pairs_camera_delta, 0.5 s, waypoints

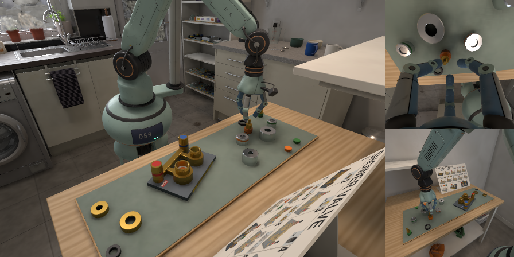R 206 -54 814, 2 86 51, -100 4 -4, 35, tips 0 -25 146, 22 13 146, -22 13 146. Base. Camera 469, -2 -86 -51

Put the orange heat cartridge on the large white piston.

position x=+9 y=+1 z=+10 rotation rx=+0.2 ry=+0.2 rz=-0.4 grip=+1 thumb thumb_x=+0 thumb_y=+0 thumb_z=+0 index index_x=+0 index_y=+0 index_z=+0 middle middle_x=+1 middle_y=-1 middle_z=+0 | base forward=+0 left=+0 turn_left=+0.0
